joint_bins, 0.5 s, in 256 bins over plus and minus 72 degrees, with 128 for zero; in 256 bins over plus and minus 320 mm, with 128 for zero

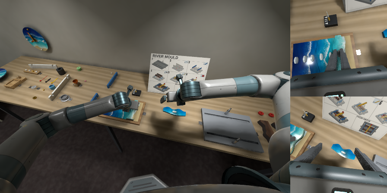R joints 74 54 -94 135 -140 84 90, 544 -252 145, 50 -4 -87, -9 -100 0, 125. L joints 55 23 -80 109 -148 81 60, 603 -2 52, 45 -18 -87, -38 -93 0, 12. Torso joints 828. Base. Camera 133 -14 700, 65 -10 -76, -16 -99 0

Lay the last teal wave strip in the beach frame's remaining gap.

128 127 128 128 128 129 128 250 128 128 128 128 128 128 128 1 128 128 128 128
